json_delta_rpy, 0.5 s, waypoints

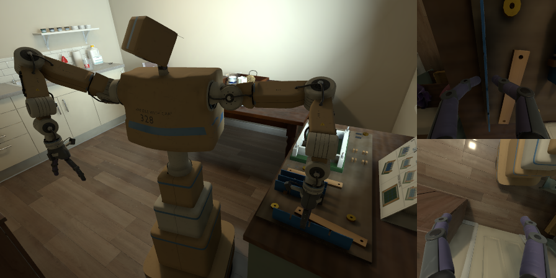R 296 -367 148, 0 0 -100, 0 100 0, 126, tips 0 -74 146, 0 74 147. L 223 578 64, 0 0 -100, -95 30 0, 20, tips 0 18 146, 0 -18 146. Base. Camera 821 452 713, -82 -29 -49, -30 95 -6

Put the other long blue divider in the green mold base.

{"right": {"position": {"x": 0.1, "y": -0.2, "z": -0.1}}, "left": {"position": {"x": 0.4, "y": -0.1, "z": -2.7}, "rotation": {"roll": 0.1, "pitch": -0.1, "yaw": 0.0}, "grip": 0.08, "thumb": {"thumb_x": 0.0, "thumb_y": -5.0, "thumb_z": 0.0}, "index": {"index_x": 0.0, "index_y": 4.0, "index_z": 0.0}}, "base": {"forward": 0.2, "left": 0.0, "turn_left": 0.0}}
